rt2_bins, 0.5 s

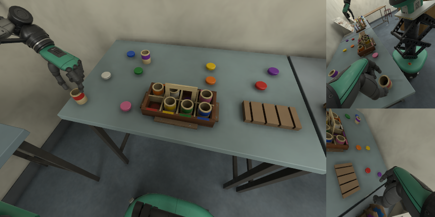R 518 -319 189, 9 -14 -99, 82 58 -1, 28, tips 15 17 124, 15 76 126, 7 44 74, -10 40 66, -21 39 60. L 423 431 69, -26 0 -97, 0 100 0, 30, tips 14 -15 124, 15 -78 126, 6 -43 74, -10 -40 66, -22 -39 59. Base. Camera 158 20 429, 56 18 -81, 24 -97 -5

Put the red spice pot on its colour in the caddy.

0 128 128 128 128 128 128 180 128 128 128 128 128 128 128 128 128 128 128 128 128 128 128 128 129 114 128 128 128 175 128 128 128 128 128 128 128 128 128 128 128 128 128 128 128 128 128 128
